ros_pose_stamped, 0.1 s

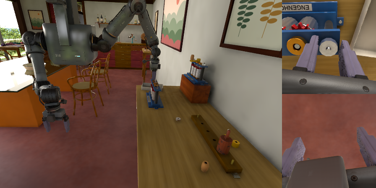R 461 42 783, 0 0 -100, 0 -100 0, 94. L -5 623 955, 0 0 -100, -98 20 0, 37. Base. Camera 1138 466 1303, -92 4 -40, 3 100 4
right_pose: {position: {x: 0.4610, y: 0.0422, z: 0.7834}, orientation: {x: -1.000, y: 0.000, z: 0.000, w: 0.000}}
right_gripper: {position: 0.0940}
left_pose: {position: {x: -0.0046, y: 0.6233, z: 0.9553}, orientation: {x: 0.632, y: -0.775, z: 0.000, w: 0.000}}
left_gripper: {position: 0.0373}
base: {forward: 0.0000, left: 0.0000, turn_left: 0.000}

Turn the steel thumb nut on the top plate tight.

right_pose: {position: {x: 0.4612, y: 0.0422, z: 0.7835}, orientation: {x: -1.000, y: 0.000, z: 0.000, w: 0.000}}
left_pose: {position: {x: -0.0044, y: 0.6233, z: 0.9553}, orientation: {x: 0.635, y: -0.772, z: 0.000, w: 0.000}}
left_gripper: {position: 0.0163}
base: {forward: 0.0000, left: 0.0001, turn_left: 0.000}
